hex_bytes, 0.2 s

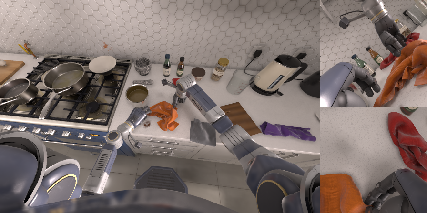R 88 637 412, -22 91 -36, 27 41 87, 0, tips 16 41 123, 23 53 125, 6 52 124, -10 43 56, -22 42 51. L -77 631 347, 30 76 58, -49 64 -59, 28, tips 15 -25 124, 24 -68 126, 6 -69 125, -9 -41 66, -21 -39 60. Base. Head 6 57. Camera 1095, 0 84 54, 100 0 0

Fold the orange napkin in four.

800800800800800800FFF8008008008008008008008008008008008008008008007D980581F78F79E887B877FE7F08008008008008007F4800800800800800800800800800800800800
